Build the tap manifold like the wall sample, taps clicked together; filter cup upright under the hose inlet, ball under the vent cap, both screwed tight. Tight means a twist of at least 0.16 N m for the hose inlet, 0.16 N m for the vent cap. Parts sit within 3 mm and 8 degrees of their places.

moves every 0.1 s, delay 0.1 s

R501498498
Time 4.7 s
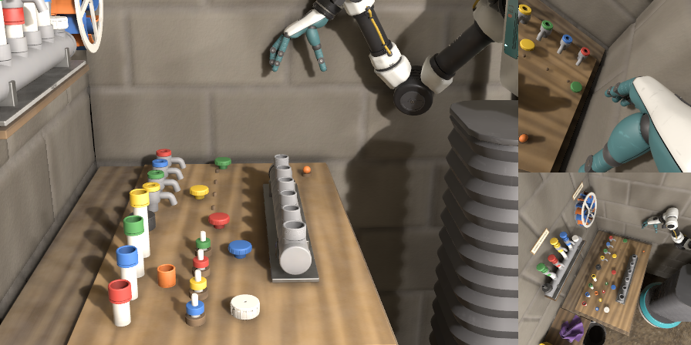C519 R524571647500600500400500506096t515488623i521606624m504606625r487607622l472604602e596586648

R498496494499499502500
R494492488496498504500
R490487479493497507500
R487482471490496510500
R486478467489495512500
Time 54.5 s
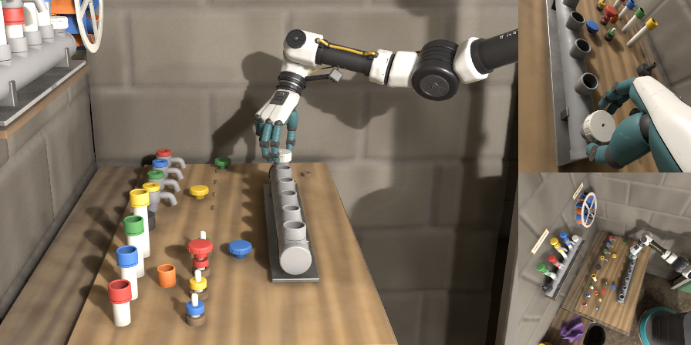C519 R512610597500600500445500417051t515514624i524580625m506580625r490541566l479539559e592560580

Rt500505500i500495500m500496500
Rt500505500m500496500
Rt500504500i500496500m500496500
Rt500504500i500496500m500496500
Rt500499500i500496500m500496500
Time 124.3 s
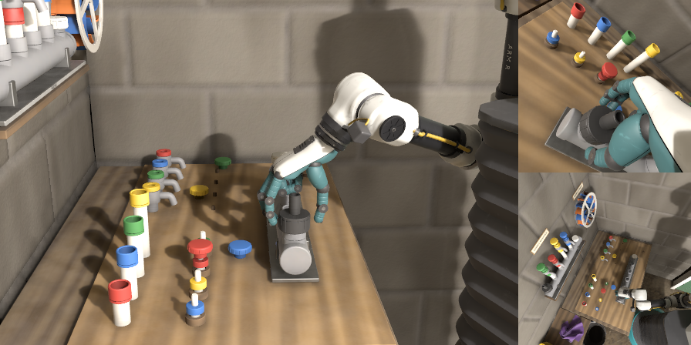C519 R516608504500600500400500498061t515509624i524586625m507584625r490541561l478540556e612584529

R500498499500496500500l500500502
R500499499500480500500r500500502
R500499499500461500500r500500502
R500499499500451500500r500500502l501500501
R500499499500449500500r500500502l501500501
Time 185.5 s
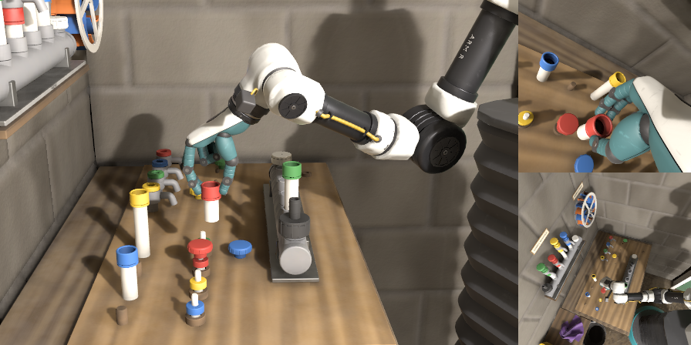C519 R483595511499600500404500528025t516525624i524565626m506565625r490543556l478542551e576580527

R533489542500514499500
R535492541500514499500
R537496539501514499500
R540499537501513499500t501519495i498489497m500493498
R540502533500513500500t501520494i498488496m500493497
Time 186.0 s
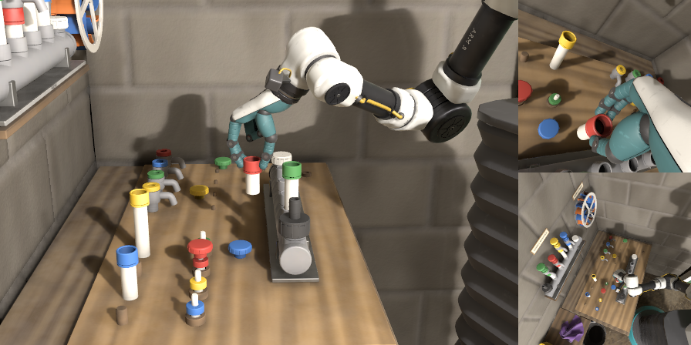C519 R501592532500600500414500551025t515525624i524565626m506565625r490543556l478542551e588571559

R537504527500512500500t502521494m500492497
R529505519500510499500t502519495i498489497m500493497
R520504510500506499500t502517496i498490497m500494498
R508501503t502518495i498489497
R501500499500501500500t501515496i499490497m500495498
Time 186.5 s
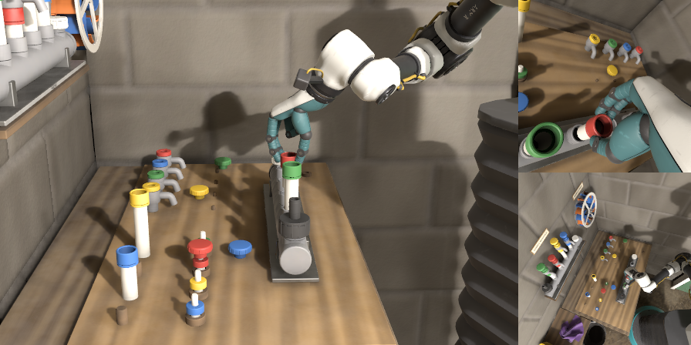C519 R515594542500600500422500562025t515525624i524566626m506566625r490543556l478542551e591546584

hold
hold
hold
hold
hold
R499500497501500500500
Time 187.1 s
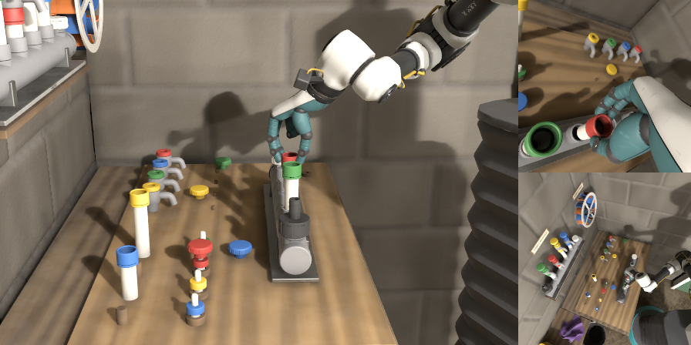C519 R515594542500600500422500563025t515525624i525565626m506566625r490543556l478542551e591546584

R498502495
R499504494
R500504496501500500500
R500504498
R499504498
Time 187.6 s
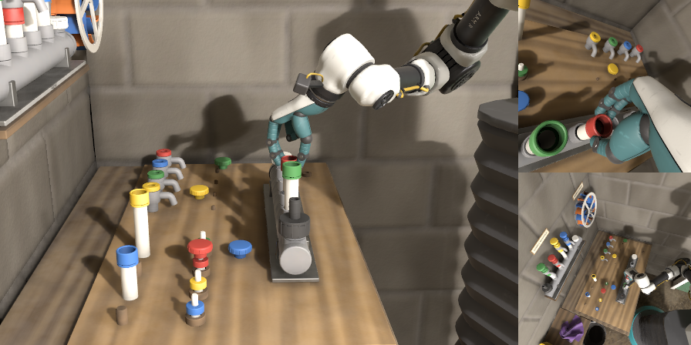C519 R514596541500600501422500563025t515525624i525565626m506566625r490543556l478542551e596557576

R499504499t503515496
R499504498
R500504498
R500504498
R500502498
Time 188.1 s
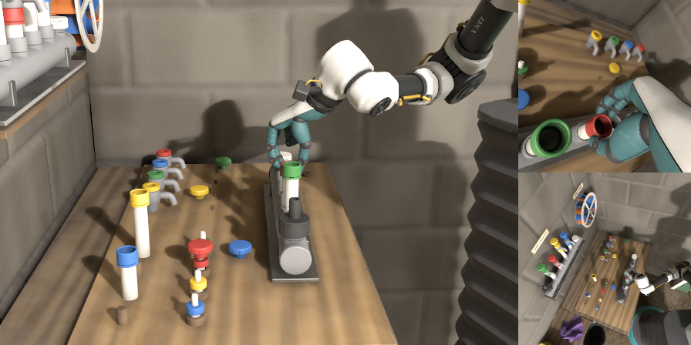C519 R514599541500600501422499563025t516525624i525565626m506566625r490543556l478542551e598561573

hold
hold
hold
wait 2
R499499497
hold
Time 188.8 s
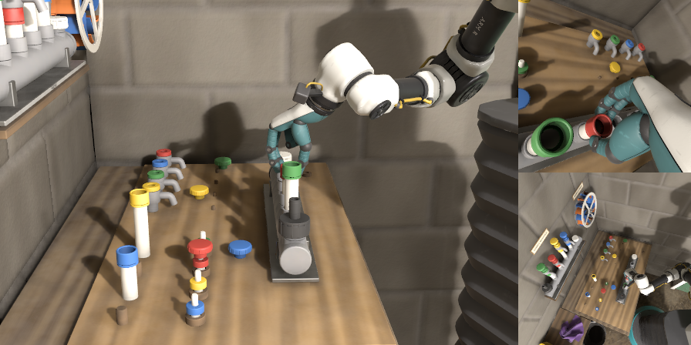C519 R514599541500600501422499563025t516525624i525565626m506566625r490543556l478542551e598562572

R499500497
hold
hold
R500502498
R500506498t502523493i497486496m500492497
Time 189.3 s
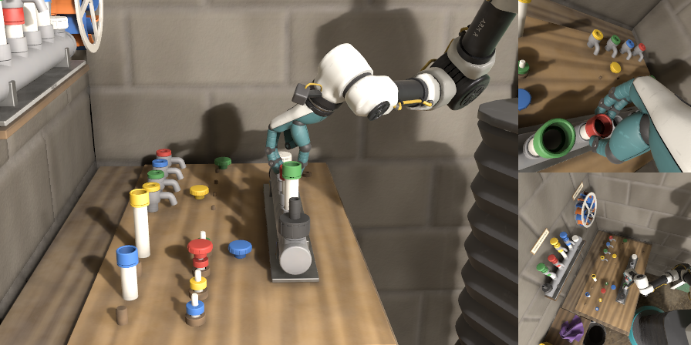C519 R514600541500600501422499563025t516525624i525565626m506566625r490543556l478542551e599564571

R500508498t502530490i497483495m500488496
R500508498t503530489i497482494
R500509498t503530489m500487495
R500510498t504534487i496479493m499485494
R500513498t505537484i496477491m499482493
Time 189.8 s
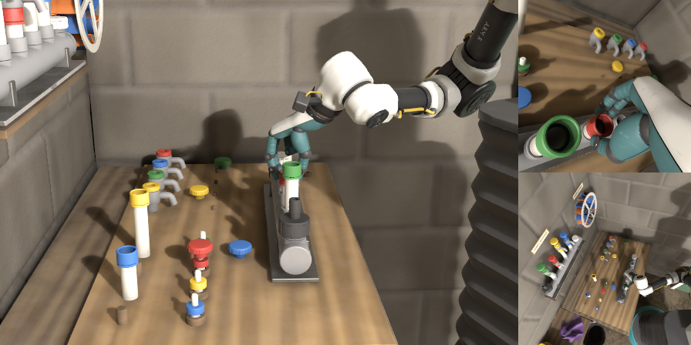C519 R514603541499600502422498563024t514527624i524565626m506566625r490543556l478542551e601567567

R500516498t506540482i496476491m499480491
R500515498
hold
hold
R501506499t504522494i499488497m501490497
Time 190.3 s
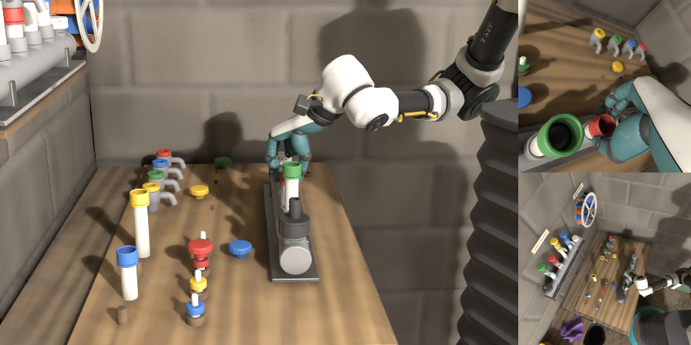C519 R514604541498600502422497562023t512526624i523564625m504565624r490543556l478542551e601568566

R501499498t500501500i501500500m500500501
R500499498t500498500i500502500m500502500
Rt500497500i499504500m500504500
Rt501493500i500511500m500509500r500499502l500499501
Rt502492500i500510500m501512501r500498504l500499503
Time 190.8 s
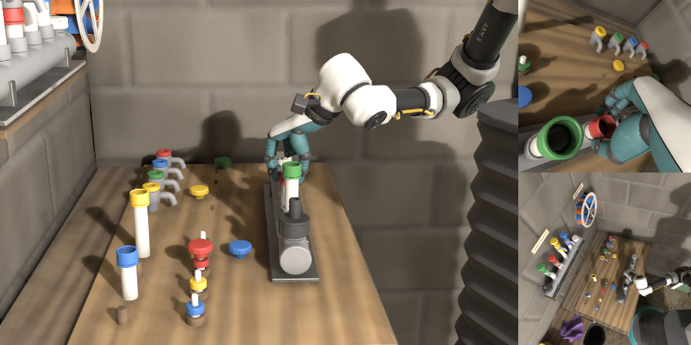C519 R514603540500600501422499563033t512522624i523570626m504571624r490543556l478541551e601567568

Rt502495500m502507501r500499503l500499503
Rm502501500r500499506l501499506
Rm501498500
R500498499t501499500i500501500m500499500r500499504l500500503
R500497499r500500502l500500502
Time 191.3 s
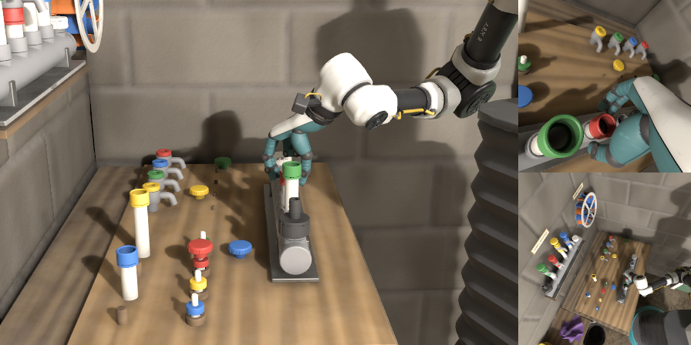C519 R514603541500600501422499563045t514517624i524577626m506577625r490540564l479540558e601566568

R500494498m500501500r500500502
R499485498
R494477497
R477478492500499500500r500500501
R459484486500498500500
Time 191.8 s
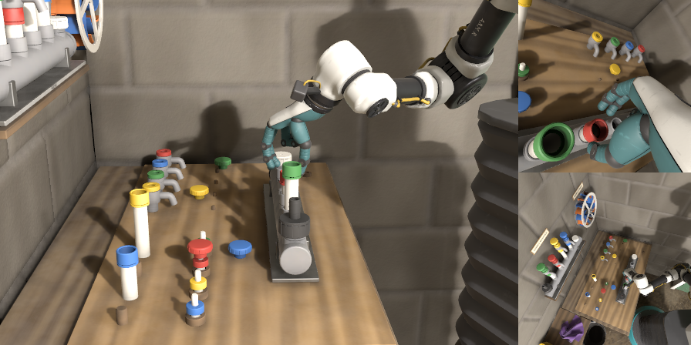C519 R512597540500600501422499562046t515516624i524577626m506577625r490540565l478540559e597563571

R449490481500497500500
R447493479500496500500
R448495478500495500500
R448496477500494500500
R449498475500493501500
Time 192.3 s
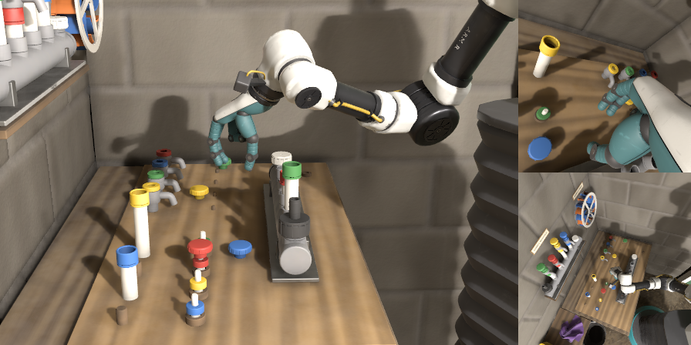C519 R486593531501600500418500557046t515516624i524577626m506577625r490540566l478540559e578574547

R451499473500492501500
R453502469500491501500
R457504466500489501500
R463507461501488501500
R469511456500487501500
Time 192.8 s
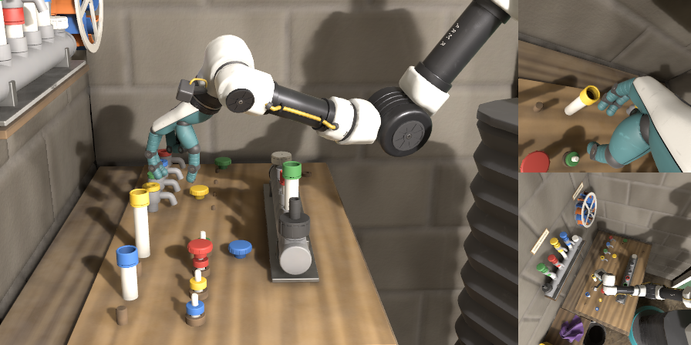C519 R460595514501600500409501541046t515516624i524577626m506577625r490540566l478540559e557571519

R478516452500487501500
R486519451500486501500
R489521450500485501500
R489520453500484501500
R489516462500486501500
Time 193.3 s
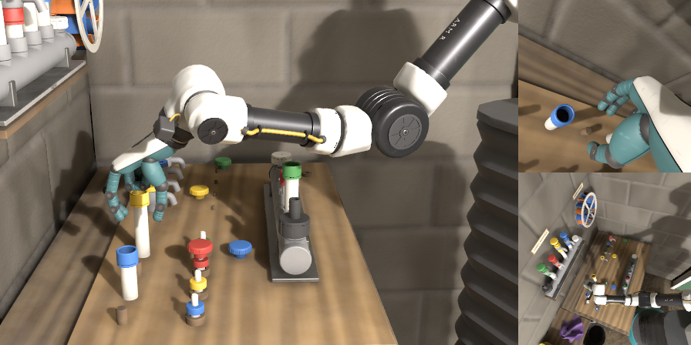C519 R451603491501600501402501519046t515516624i524577626m506577625r490540566l478540559e553567504

R490511474499490501500
R495505487499495500500
R499501496
hold
hold
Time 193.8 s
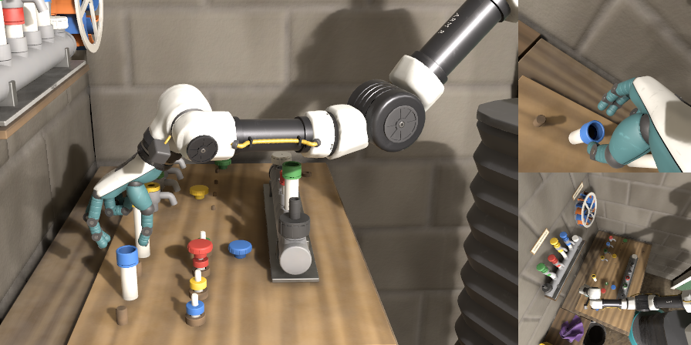C519 R447608482501600500400501507046t515516624i524577626m506577625r490540566l478540559e550563497

hold
hold
R502498500
R503498501
hold
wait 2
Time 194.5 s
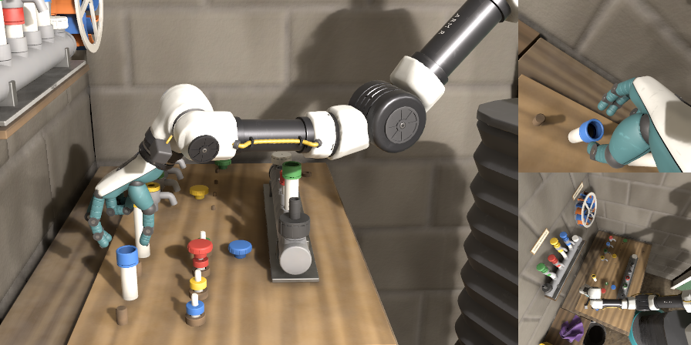C519 R448608482501600500400501507046t515516624i524577626m506577625r490540566l478540559e550563498

R502503501500500501500
R503508502
R503512502
R502511500t500506500i500493500m500494500
R502508499t500512500i500487500m500488500
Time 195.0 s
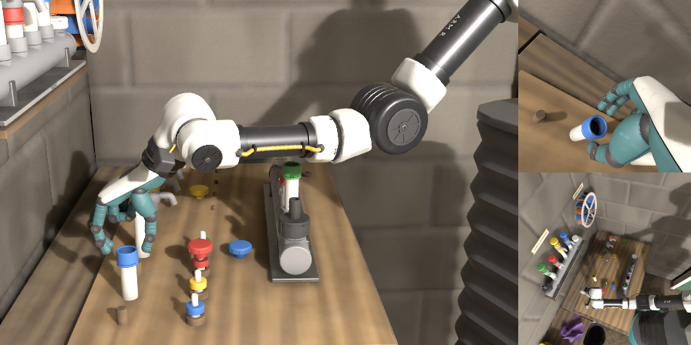C519 R448613483500600500400500507044t515517624i524576626m506576625r490540566l478540559e551564498

R501504499i500487499m500488500
Rt500510500i500487499m500488500
Rt501502499i500497499m500500499
Rt502511497i499495498m500498498r500500498l501500499
Rt503520494i498493497m500495496r500500497l501500497
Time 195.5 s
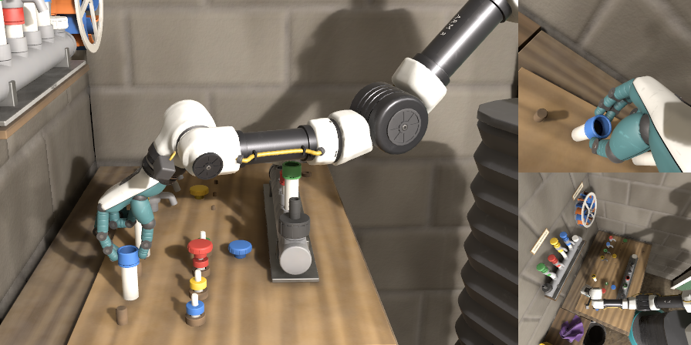C519 R448614483500600500400500507027t515524624i524566626m506567625r490540566l479540559e551564498

Rt503521494i498490497m500492497
Rt502520494i498488497m500491497r500500497
R502497499r500500497l500500498
R502495499l500500498
R501491499r500500497l500500498
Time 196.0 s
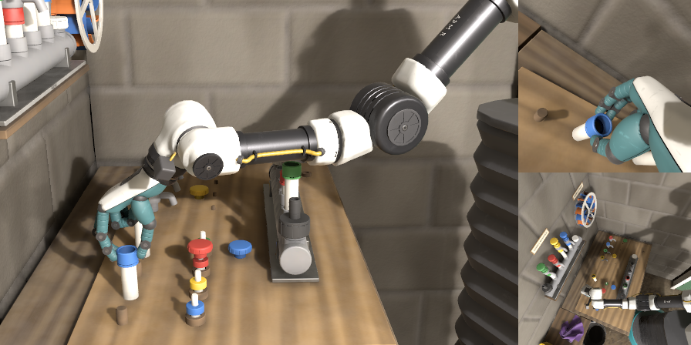C519 R448614483500600500400500507025t515526624i524566626m506566625r491540561l479540555e551564498

R501483500l500501498
R503476501r500500497l500501498
R515473505
R530475510r499501498l500501498
R541478513
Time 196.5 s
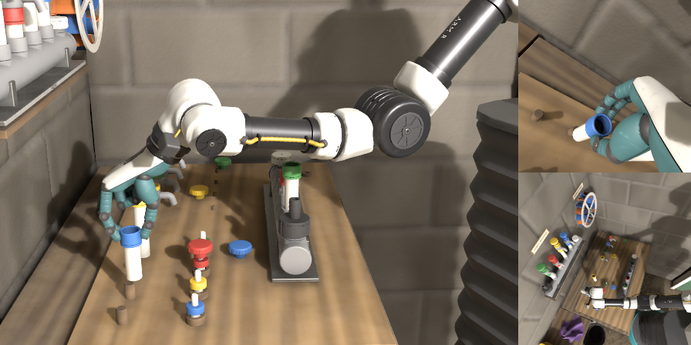C519 R452605484500600500400500507025t515526624i524566626m506566625r491540558l479541553e553566499

R545480515
R547482515t503520495r500501499
R546484515
R546483515
R546483515r500502499
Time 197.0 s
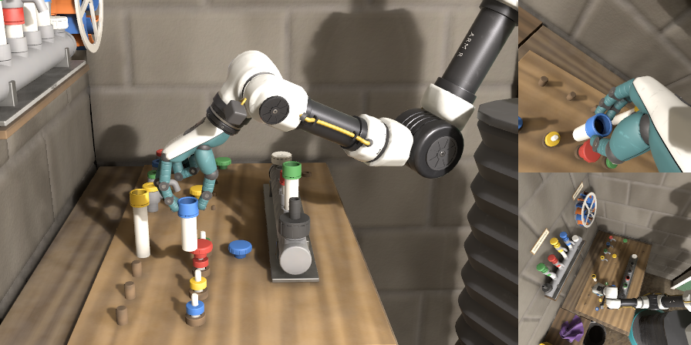C519 R477595493499600500400499507025t515526624i524566626m506566625r490542556l478542551e572579510

R545483514
R542484513
R535487511
R526490508
R513494503
